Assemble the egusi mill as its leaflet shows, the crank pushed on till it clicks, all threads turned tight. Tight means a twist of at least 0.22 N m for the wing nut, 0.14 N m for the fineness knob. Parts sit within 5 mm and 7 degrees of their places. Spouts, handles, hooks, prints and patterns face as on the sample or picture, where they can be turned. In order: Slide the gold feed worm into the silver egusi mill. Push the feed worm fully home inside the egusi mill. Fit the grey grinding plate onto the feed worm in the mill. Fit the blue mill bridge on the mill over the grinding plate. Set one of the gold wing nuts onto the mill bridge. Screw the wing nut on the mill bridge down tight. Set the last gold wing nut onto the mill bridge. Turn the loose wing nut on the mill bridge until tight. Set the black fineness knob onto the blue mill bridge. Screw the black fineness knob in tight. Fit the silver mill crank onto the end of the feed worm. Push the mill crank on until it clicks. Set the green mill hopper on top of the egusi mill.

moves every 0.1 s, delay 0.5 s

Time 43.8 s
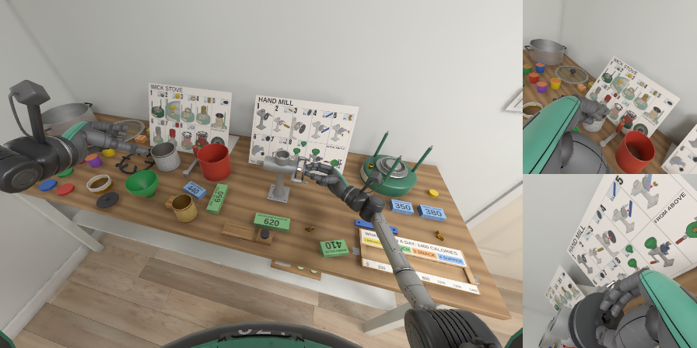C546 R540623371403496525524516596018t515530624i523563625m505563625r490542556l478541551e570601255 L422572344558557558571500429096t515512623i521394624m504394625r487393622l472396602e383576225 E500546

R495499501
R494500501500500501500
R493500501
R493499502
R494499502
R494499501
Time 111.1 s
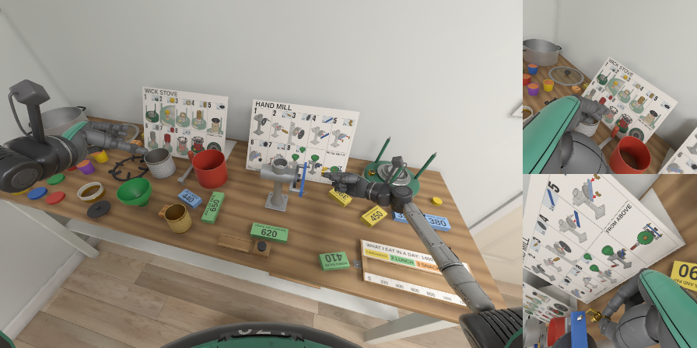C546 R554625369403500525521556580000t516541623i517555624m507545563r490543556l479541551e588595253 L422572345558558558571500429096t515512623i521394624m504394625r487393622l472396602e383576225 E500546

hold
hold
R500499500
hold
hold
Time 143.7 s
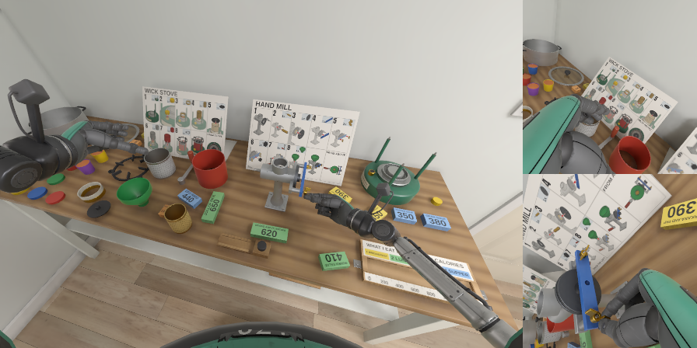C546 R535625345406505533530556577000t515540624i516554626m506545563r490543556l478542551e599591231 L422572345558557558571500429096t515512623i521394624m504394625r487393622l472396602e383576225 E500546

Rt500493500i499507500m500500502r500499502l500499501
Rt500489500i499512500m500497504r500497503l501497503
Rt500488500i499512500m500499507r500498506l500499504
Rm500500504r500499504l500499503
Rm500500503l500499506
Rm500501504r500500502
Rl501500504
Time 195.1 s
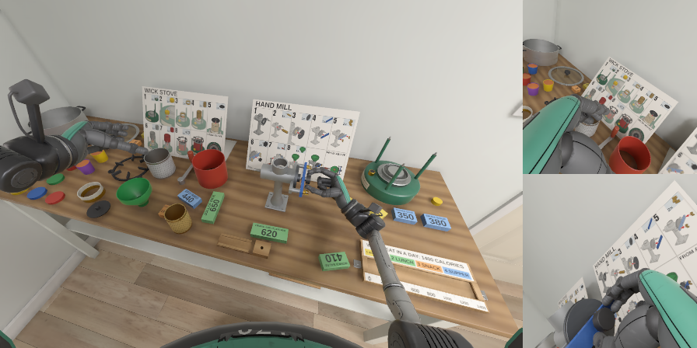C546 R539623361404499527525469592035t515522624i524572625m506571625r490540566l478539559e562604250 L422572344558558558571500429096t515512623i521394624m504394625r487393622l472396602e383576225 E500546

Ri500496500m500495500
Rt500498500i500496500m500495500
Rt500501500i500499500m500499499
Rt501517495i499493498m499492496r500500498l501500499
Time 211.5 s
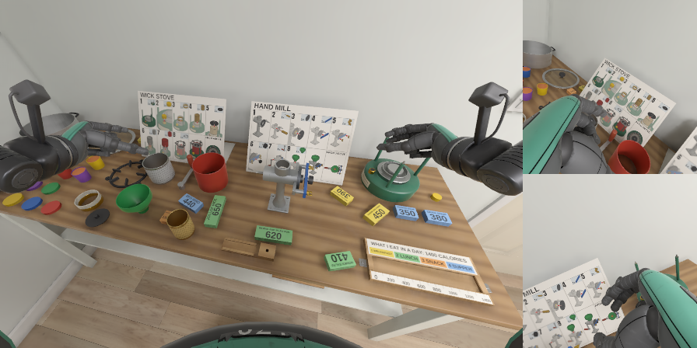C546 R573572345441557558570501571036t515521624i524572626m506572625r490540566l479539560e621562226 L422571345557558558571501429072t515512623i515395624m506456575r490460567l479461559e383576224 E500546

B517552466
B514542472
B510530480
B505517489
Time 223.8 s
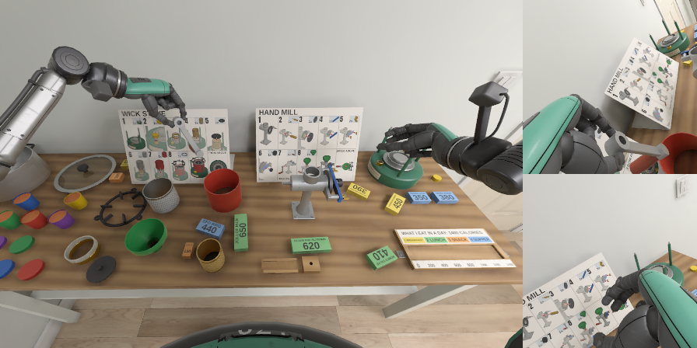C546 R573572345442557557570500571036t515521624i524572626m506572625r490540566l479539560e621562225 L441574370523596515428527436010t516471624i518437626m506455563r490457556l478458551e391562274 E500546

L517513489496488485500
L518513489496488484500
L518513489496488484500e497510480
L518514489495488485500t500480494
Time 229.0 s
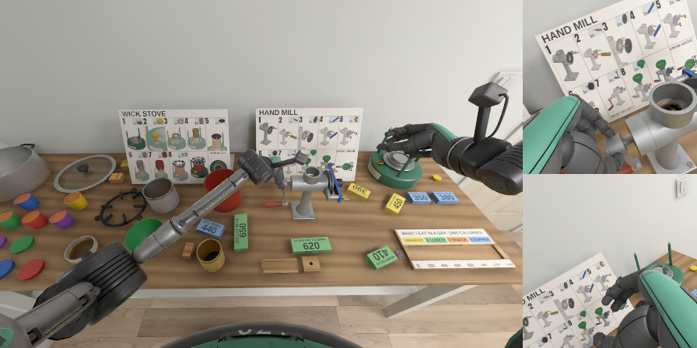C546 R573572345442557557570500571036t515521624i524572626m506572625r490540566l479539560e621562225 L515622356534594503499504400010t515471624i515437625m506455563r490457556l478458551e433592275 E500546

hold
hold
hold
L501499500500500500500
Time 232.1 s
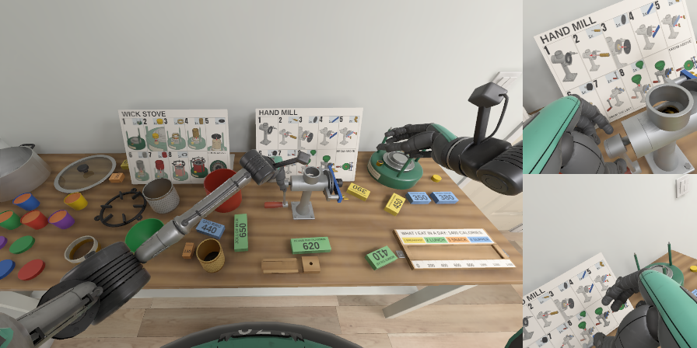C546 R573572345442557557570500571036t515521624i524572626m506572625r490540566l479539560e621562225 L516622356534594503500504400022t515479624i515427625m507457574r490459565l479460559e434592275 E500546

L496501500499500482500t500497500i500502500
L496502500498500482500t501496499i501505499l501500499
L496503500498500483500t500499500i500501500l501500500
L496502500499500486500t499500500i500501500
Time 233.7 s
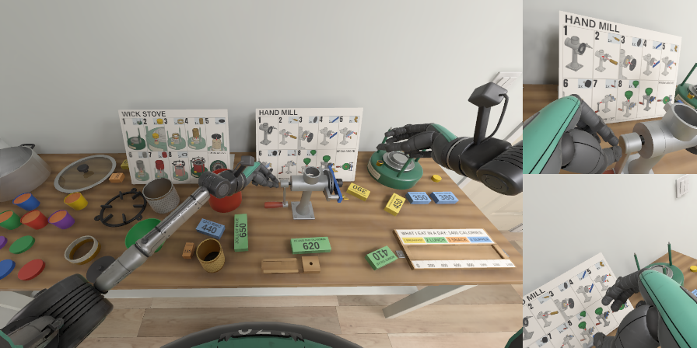C546 R573572345442557557570500571036t515521624i524572626m506572625r490540566l479539560e621562225 L509622356577564500500500400000t515461625i516447626m507457574r490460566l478461560e421596263 E500546

Lt500497499i500501500m500500497r500500497
Lm500500499r500499499
L501500500t501494498i501504498m500500499r500499499
L503500500i501505498m500500499
L505499500t500495498l500500499
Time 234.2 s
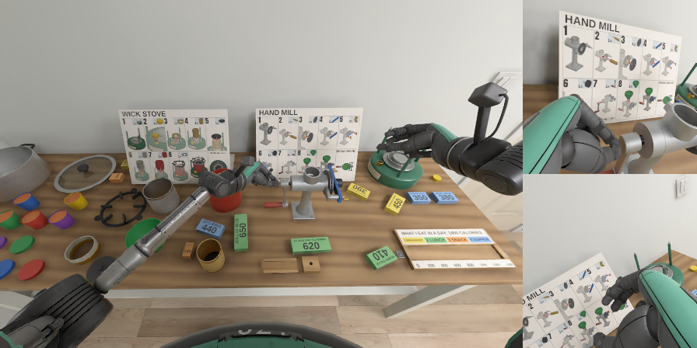C546 R573572345442557557570500571036t515521624i524572626m506572625r490540566l479539560e621562225 L509622356577564500500500400000t515460625i517450625m507456572r490460564l479461558e421596263 E500546

L506499500r499500499
L506499500i501504499m500500499
L508500499
L510500499500500500500
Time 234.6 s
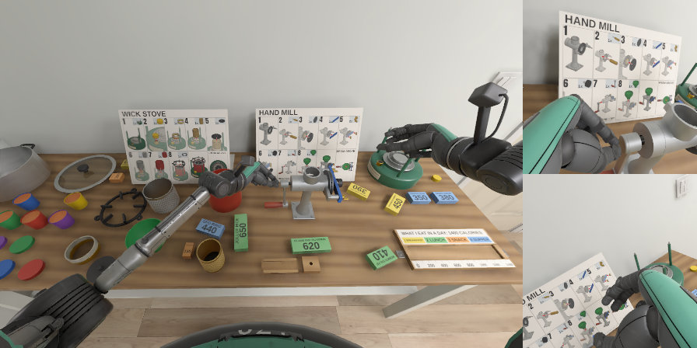C546 R573572345442557557570500571036t515521624i524572626m506572625r490540566l479539560e621562225 L509622356577564500500500400000t515460624i517448626m507456570r490459562l479460556e421596263 E500546

L512500499t501496499
L513500499t501492498i501507498
L515500498t502486495i502512495m500500499r500499498l500500499
L517500498t503484494i503514494m500500497r500499497l500499498
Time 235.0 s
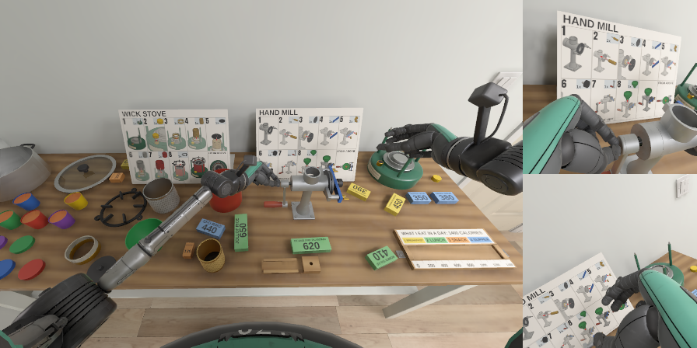C546 R573572345442557557570500571036t515521624i524572626m506572625r490540566l479539560e621562225 L511622356577564500501500400000t515460624i517449625m507456569r490459561l479460555e423597263 E500546

L519500498
L522498497500501499500m500500497r500499497l500499498
L505499498500500500500t502485495i496509496m500499498l500499498 B500500500
Li497502499m500499498r500499498
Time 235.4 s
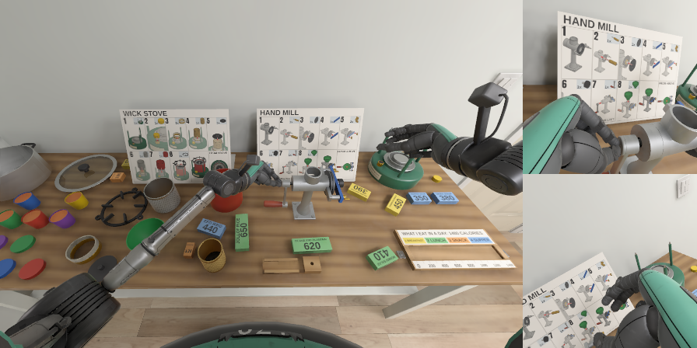C546 R573571345442558558570500571036t515521624i524572626m506572625r490540566l479539560e622562225 L512622357576564501501500400000t514460624i517450625m507456568r490459561l479460555e425597264 E500546

Li498503499
Li500507497r500499499
Lt507503502i499496501
Lt507505503i499494502m500501504r500501503l501501503
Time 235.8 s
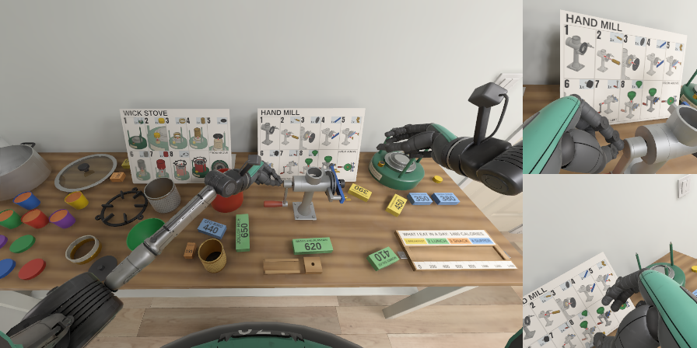C546 R573572345442558557570500571036t515521624i524572626m506572625r490540566l479539560e623562224 L513623357576565502502500400000t512454622i522460621m507456565r490458558l478459553e427597263 E500546

Lt507505503i499493503m500501507r500502506l501502505
Lm500501508r500502507l501502506
Lt506503501i500493502m500500506r500501505l501501505
Lt506499500i501498501m500500502r500500502l500500501
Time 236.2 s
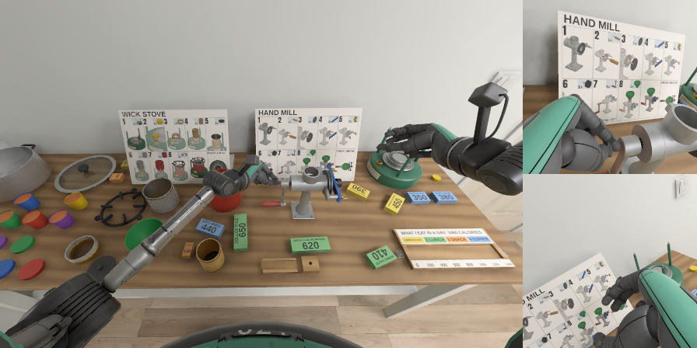C546 R573572345442557558570500571036t515521624i524572626m506572625r490540566l479539560e620562225 L510623358575566502503500400000t508452621i518456623m507455563r490457556l478458551e423597264 E500546

L495499499500501500500m500500498r500500499l500500499
L488497498500501499500t506500500i501499501r500500498l500500498
L477494498500501499500t505501500m500500497r500500498
L469489498500501499500l500499499
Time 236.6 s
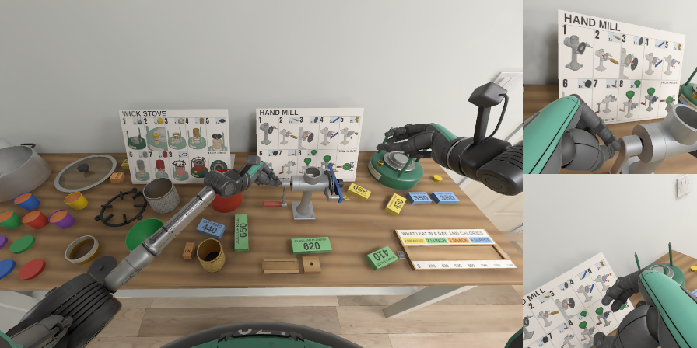C546 R573572345442557557570500571036t515521624i524572626m506572625r490540566l479539560e621562224 L511623357576565502502500400000t508455623i518455623m507457570r490459562l479460556e424597263 E500546

L469487499500501499500t504504501i500494502m500500501r500500501l501500500
L475488500t504503501i500495502m500500503r500500502l501500501
L486493500l501501502
Lt504502501l500500501
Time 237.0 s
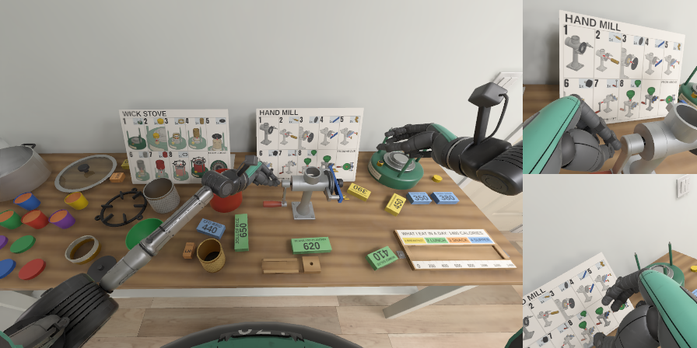C546 R573572345442557557570500571036t515521624i524572626m506572625r490540566l479539560e621562225 L509623356576565501501500400000t508454622i519454624m507457570r490459562l478460557e422597263 E500546

L500499500t504500500i501497501m500500499r500500499
Lm500500498l500499499
Lm500500497r500500498l500500498
Lt502502501i501496502
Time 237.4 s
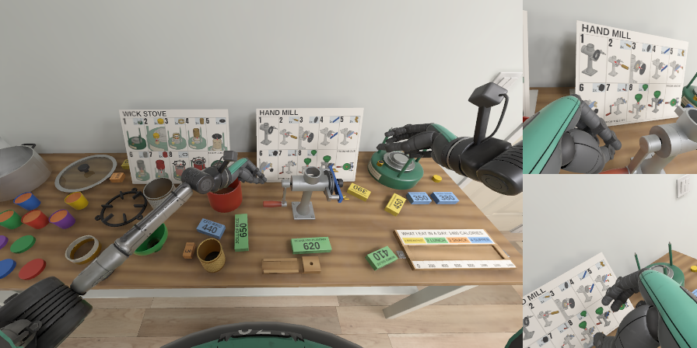C546 R573572345442557557570500571036t515521624i524572626m506572625r490540566l479539560e621562225 L498619356577564500501500400000t509455622i519454624m507457570r490459563l479460556e413594261 E500546

Lt501508502i501487504m499501506r500501501
Lt502529505i502468505m499496527r500503517l502503508
Lt500541504i502450501m498474549r498487547l502500531
Lt503545500i502453497m498441547r495451557l497475550
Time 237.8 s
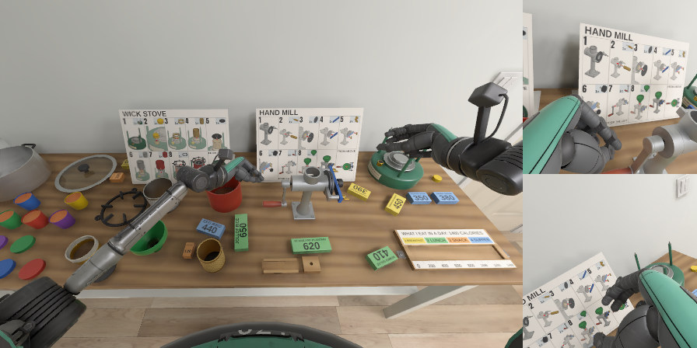C546 R573572345442557557570500571036t515521624i524572626m506572625r490540566l479539560e621562225 L497618356577564500500500400000t509454621i520455624m507457570r490459563l479460557e412593261 E500546

Lt503532497m498443528r496432540l490440540
Lt503519497i500486496m500463507r499446513l491438516
Lt502509497m500486499r501476499l497459495
Lt501504499r501492498l501487494
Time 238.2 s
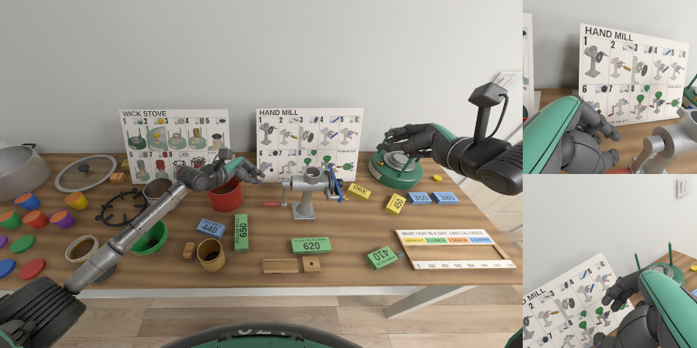C546 R573572345442557557570500571036t515521624i524572626m506572625r490540566l479539560e621562225 L497618356577564500500500400011t510471625i522435629m506457587r490463572l480463560e412593261 E500546

L498500499t501495501i499504501m500504499r501503499l501510504
L490501497500498500500t500489502i499511502m500511500r500509500l500511505
L480502494500495500500t500485501i499512501m500513500r500512500l500512503
L468503490500492500500t501488501i499512500m500513501r500512500l500511500
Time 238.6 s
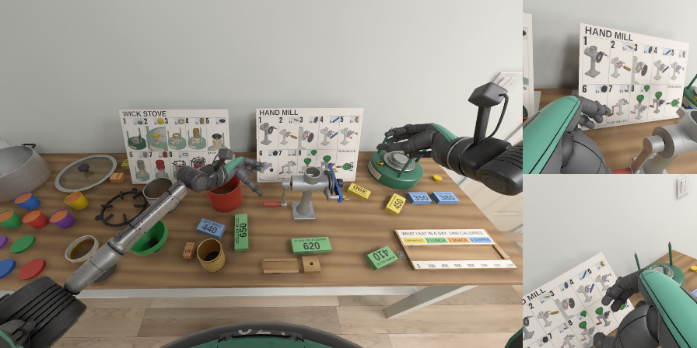C546 R573572345442557557570500571036t515521624i524572626m506572625r490540566l479539560e621562225 L497618356577564500500500400096t513511623i523395625m504397626r487397623l471405607e412593261 E500546

L460503488500491500500i499510499m500512500r500512500l500510500
L453503486500489500500i499511500m500512500r500512500l500510500
L450504485500489500500t500499498i500512500m500512500r500512500l500505500
L449505485500488500500t500493499i500512500m500512500r500512500l500504500
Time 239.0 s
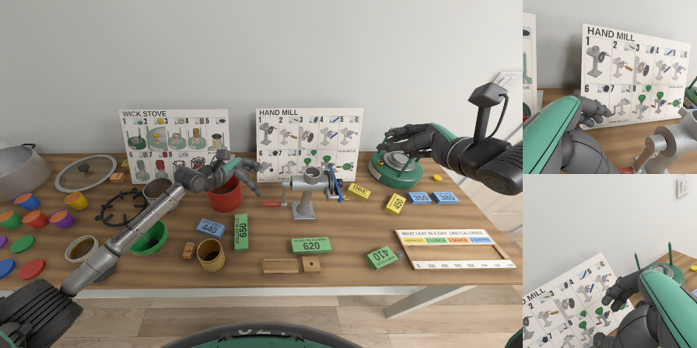C546 R573572345442557557570500571036t515521624i524572626m506572625r490540566l479539560e621562225 L494618355577564501502500400089t514506624i522402626m504402625r487401622l472411609e411593260 E500546

L449505485500488500500t500490500i500512500m500511500r500512500l500503500
L450504485500488500500t500488500i500505500m500505500r500505500
L450504485500489500500t500488500i500505500m500503500r500504500
L449505485500488500500t500493500i500501500
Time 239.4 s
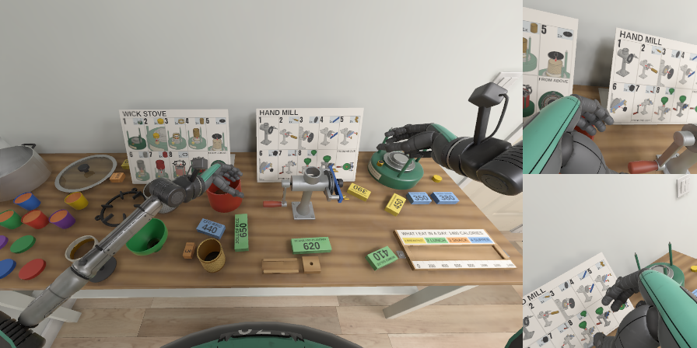C546 R573572345442557557570500571036t515521624i524572626m506572625r490540566l479539560e621562225 L478619351576564512516500401064t515496625i521416625m504418625r487416622l473424610e403593249 E500546

L449505485500488499500i500505499m500503499e486485469
L450505485500488500500t500498500i500501500m500501500
L450504486500488500500t500498500i500501500
L450505486500488500500t500492499i500503500m500501500
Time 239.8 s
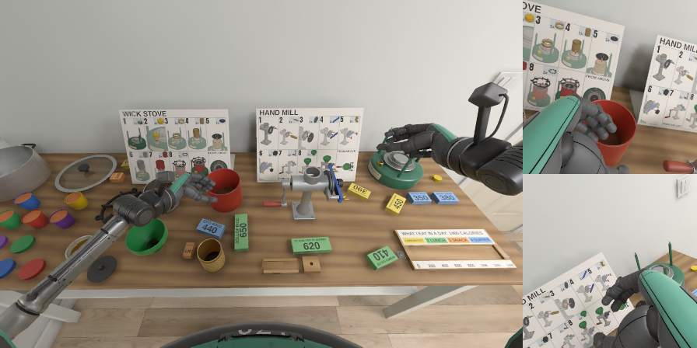C546 R573572345442557557570500571036t515521624i524572626m506572625r490540566l479539560e621562225 L457621345573564524532500405042t515485625i521428625m504429625r487428622l473428609e395590235 E500546

L449505486500488500500t500497500i501500500m500499500
L449505485499488500500i500499500
L450504486500488500500m500499500
L454504487500489500500
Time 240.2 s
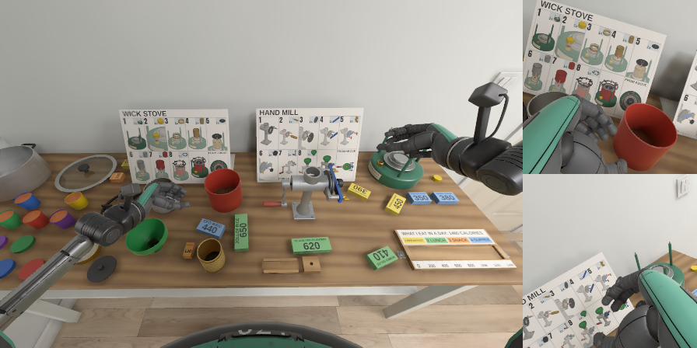C546 R573572345442557557570500571036t515521624i524572626m506572625r490540566l479539560e621562225 L437623340568564536547500412033t515479625i521431625m504431625r487430622l473428609e390584222 E500546

L460504488500490500500
L468503491500492500500
L478502494500495500500
L489501497
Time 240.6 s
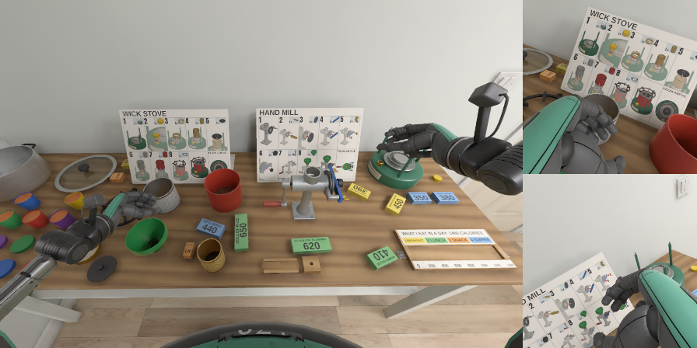C546 R573572345442557557570500571036t515521624i524572626m506572625r490540566l479539560e621562225 L416624334561564546561500421030t515476624i521431625m504430625r487430622l473428609e389580211 E500546

L497501499500499500500
hold
hold
L501506500
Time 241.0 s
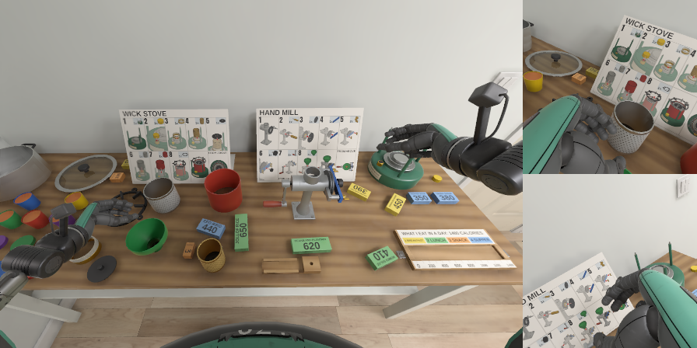C546 R573572345442557557570500571036t515521624i524572626m506572625r490540566l479539560e621562225 L401626331555564554570500429030t515476625i521431625m504430625r487430622l473428609e390578204 E500546

L502513500
L502523499
L503527499500500501500
L502528499
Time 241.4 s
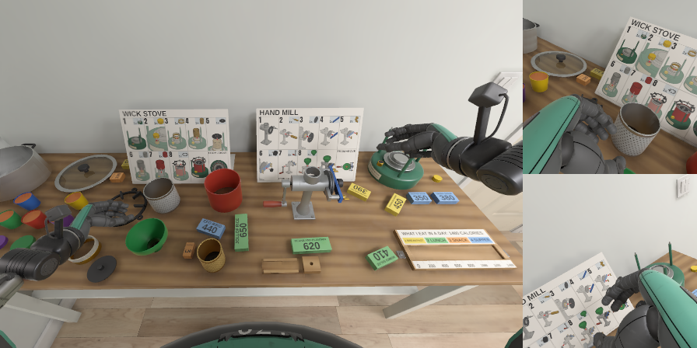C546 R573572345442557557570500571036t515521624i524572626m506572625r490540566l479539560e621562225 L399626330554564555571500430030t515476625i521431625m504430625r487430622l473428609e390578203 E500546

L501523500
L500518500
L500513499
hold
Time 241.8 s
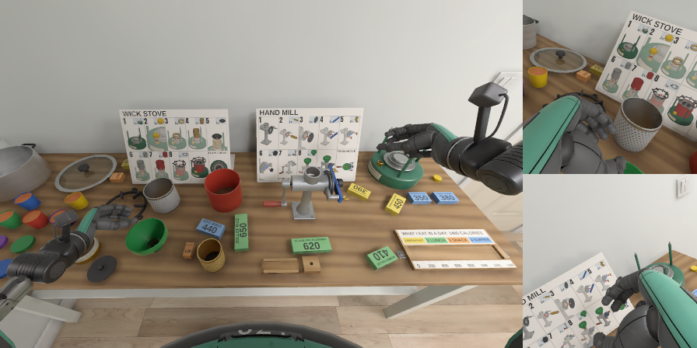C546 R573572345442557557570500571036t515521624i524572626m506572625r490540566l479539560e621562225 L400632330554564555571500430030t515476625i521431625m504430625r487430622l473428609e391580204 E500546

L500502500
hold
hold
hold
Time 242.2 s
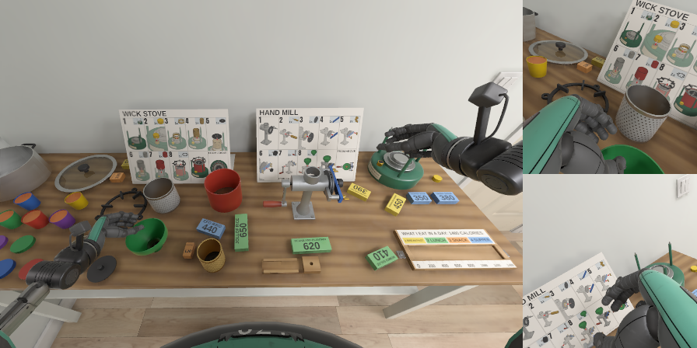C546 R573572345442557557570500571036t515521624i524572626m506572625r490540566l479539560e621562225 L400641330554564555571500430030t515476625i521431625m504430625r487430622l473428609e393583206 E500546

L499501500t500498500r500502500l500502500
L499503500t500492499i500503500m500502500r500506500l500506500
Lt500495500i500505500m500505500r500505500l500504500
Lt500495500r500505500l500505500
Lt500497500i500505500m500505500r500505500l500506500
Lt500496500i500505500m500505500r500505500
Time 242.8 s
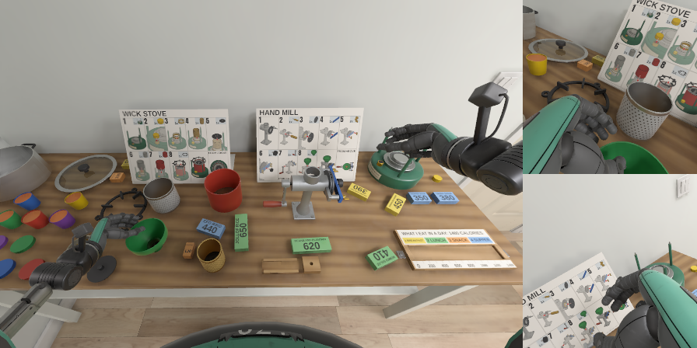C546 R573572345442557557570500571036t515521624i524572626m506572625r490540566l479539560e621562225 L400642330554565555571500430030t515476625i521431625m504430625r487430622l473428609e394584207 E500546

Lt500496500i500505500m500505500r500505500l500506500
Lt500496500i500505500m500505500r500505500l500506500
Lt500496500i500505500m500505500r500505500l500506500
Lt500496500i500505500m500505500r500505500l500506500
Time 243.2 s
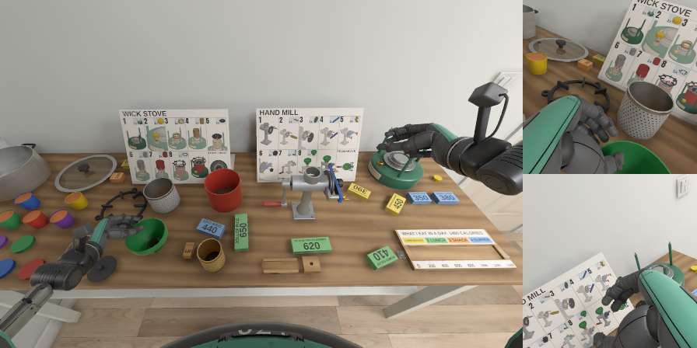C546 R573572345442557557570500571036t515521624i524572626m506572625r490540566l479539560e621562225 L400643330554565555571500430020t515470624i521435625m504435625r487436622l472434610e394584207 E500546

Lt500496500i500505500m500505500r500505500
Lt500496500i500505500m500505500r500504500
Lt500495500i500505500m500505500
Lt500494498i500503499m500501499r500504500l501503500
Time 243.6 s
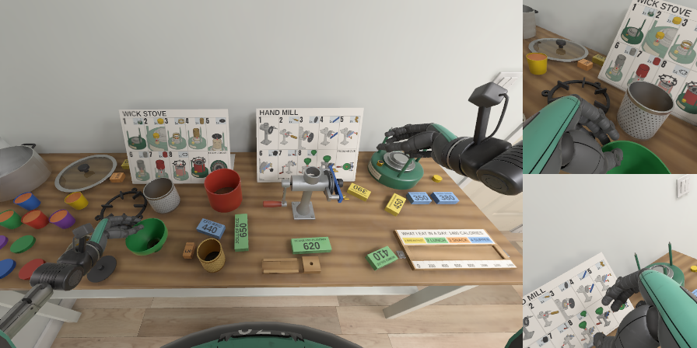C546 R573572345442557557570500571036t515521624i524572626m506572625r490540566l479539560e621562225 L400643330554565555571500430010t515465624i521441625m504440625r487442622l472441610e394584207 E500546

Lt501487495i499506497m501502498r500503500
Lt502480491i499510495m501504497
Lt502479491i499508495
Lt502478491i500510495m500506497r500502500l500502500
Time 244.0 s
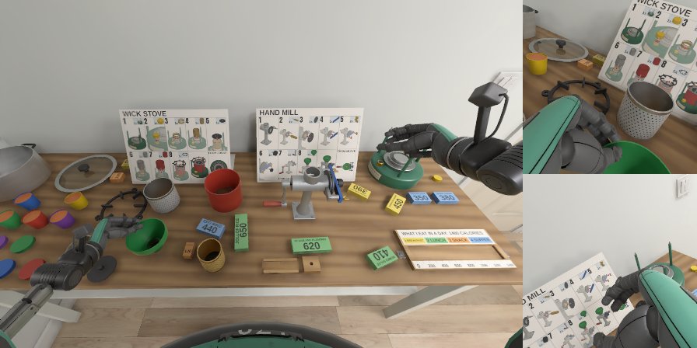C546 R573572345442557557570500571036t515521624i524572626m506572625r490540566l479539560e621562225 L400643330554564555571500430001t515462625i521446626m504446626r487448622l472446610e394584207 E500546

Lm500507498r501503498
Lt502480492i499512495r501504498
hold
Lt502480492r500501499
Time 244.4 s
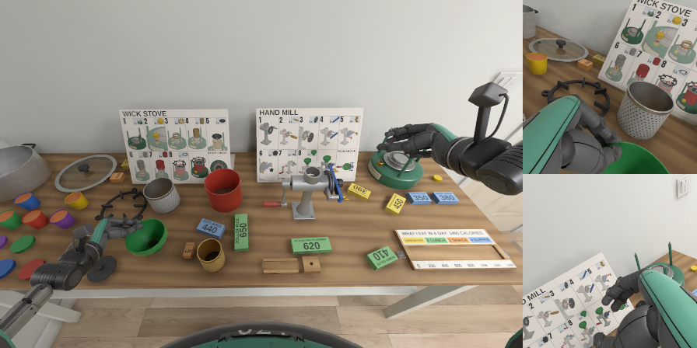C546 R573572345442557557570500571036t515521624i524572626m506572625r490540566l479539560e621562225 L400643330554564555571500430000t515461624i521449626m504447625r487451622l473449610e394584207 E500546

hold
L500495500
L500488499
L502477500500500499500
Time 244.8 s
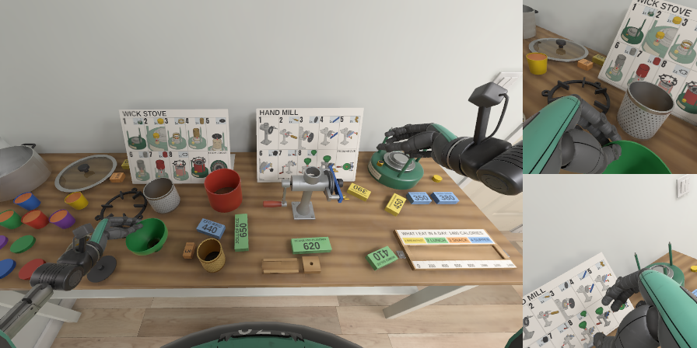C546 R573572345442557557570500571036t515521624i524572626m506572625r490540566l479539560e621562225 L400643330553565555571500430000t515460624i521447626m504447626r488452621l473451610e394584207 E500546

L506466501e493490494
L516461504500501499500e499496495
L529463508500502500500e509508499
L541468512e518519504
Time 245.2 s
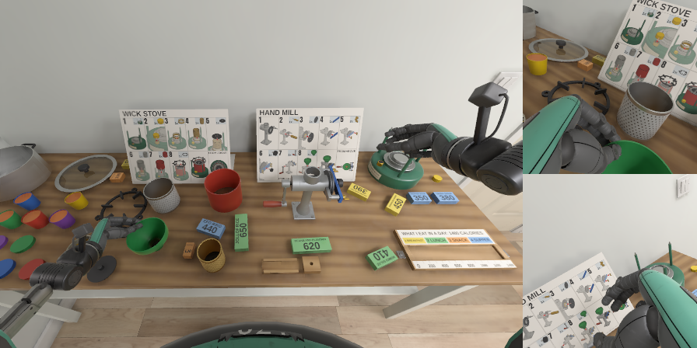C546 R573572345442557557570500571036t515521624i524572626m506572625r490540566l479539560e621562225 L400642330553565555571501430000t515460624i520447626m504447626r487452621l473451610e394584207 E500546

L548474514500502500500
L550478514500502500500m501507496r501500500
L550480514501502500500
L550480514501502500500
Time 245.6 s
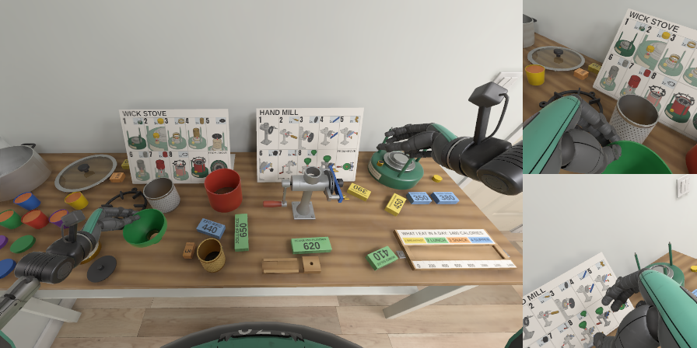C546 R573572345442557557570500571036t515521624i524572626m506572625r490540566l479539560e621562225 L404630330554564554571500429000t515460624i520447626m504447626r487452621l473451610e393582204 E500546

L550480514501502500500
L550480514500503500500e522518525
L550481514e522516527
L549480514500502500500
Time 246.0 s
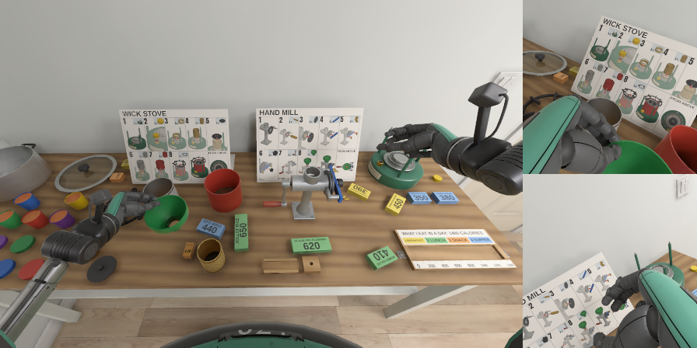C546 R573572345442557557570500571036t515521624i524572626m506572625r490540566l479539560e621562225 L423619336555564553569500428000t515460624i520447626m504447626r488452621l473451610e401590207 E500546

L549480514501502500500
L550480513501503500500t503479492r499500500
L550481513
L550480514500502500500e527506534
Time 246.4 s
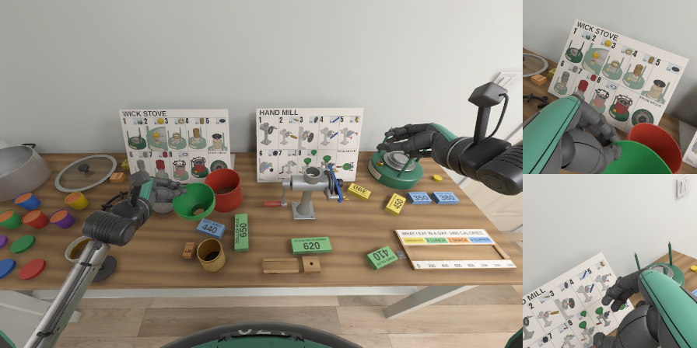C546 R573572345442557558570500571036t515521624i524572626m506572625r490540566l479539560e621562225 L443612342557564552567501426000t515460624i520448626m505447625r488451621l473451610e411599216 E500546

L550480514500502500500e516501539
L550480514500502500500e508496543
L550481514500502500500m500508496r501502499e503492547
L549480514500503500500e506489548
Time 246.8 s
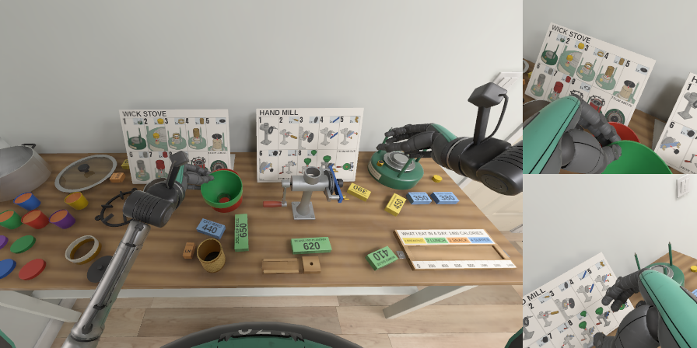C546 R573572345442557557570500571036t515521624i524572626m506572625r490540566l479539560e621562225 L463604347558564551565502424000t515460624i520448626m505447626r488451621l473451610e422605227 E500546

L549480514e507485549
L550480513500502500500e508480550
L550480514501502500500e508475552
L549480514501503500500e510471550
